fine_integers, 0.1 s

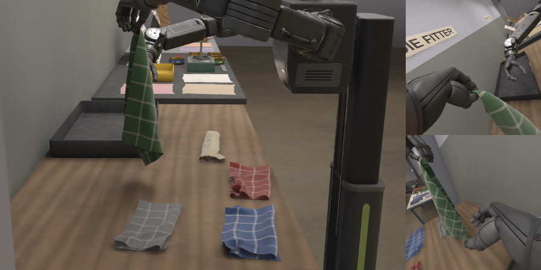R 498 -136 265, -41 71 -57, 86 51 1, 34, tips 13 16 104, 17 63 105, 3 63 105, -11 64 103, -23 65 92. L 516 77 432, 24 -35 -90, -53 74 -43, 0, tips 13 -39 101, 18 -47 105, 3 -47 104, -11 -43 102, -24 -45 92. Base. Camera 380 1544 570, -3 -96 -27, -100 3 1
49780,-13599,26546,-11105,-19490,-5873,3449,1262,1582,10441,1749,6273,10515,319,6309,10512,-1093,6362,10256,-2281,6504,9198,51598,7657,43224,-8972,28065,-6302,0,1311,-3881,10115,1757,-4710,10466,340,-4657,10406,-1073,-4276,10233,-2358,-4517,9160,0,0,0

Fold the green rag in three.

49802,-13630,26685,-11109,-19490,-5869,3466,1262,1637,10442,1744,6234,10512,323,6270,10507,-1089,6330,10255,-2288,6478,9197,51645,7631,43356,-8977,28072,-6311,0,1496,-4922,9640,1725,-3780,10083,363,-4331,10261,-1074,-4269,10234,-2352,-4558,9161,4,4,-3
